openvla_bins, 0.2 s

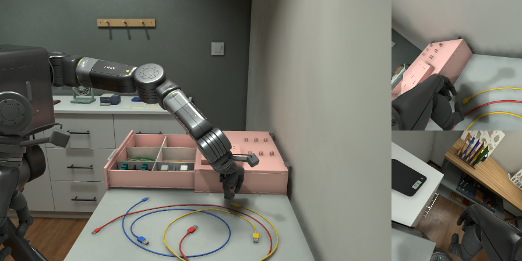R -303 193 566, 6 84 54, -21 53 -82, 11, tips 17 29 107, 18 65 108, 6 44 74, -10 40 66, -21 39 60. L 112 196 1004, 0 95 32, -51 27 -82, 7, tips 18 -31 106, 18 -63 107, 6 -43 74, -10 -40 66, -22 -39 60. Base. Camera 1324, 0 -95 -31

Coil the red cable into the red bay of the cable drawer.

128 128 128 128 128 128 29 128 128 128 128 128 128 128 128 128 128 128 128 128 128 128 130 143 131 129 127 127 19 128 128 128 128 128 128 128 128 128 128 128 128 128 128 128 128 128 128
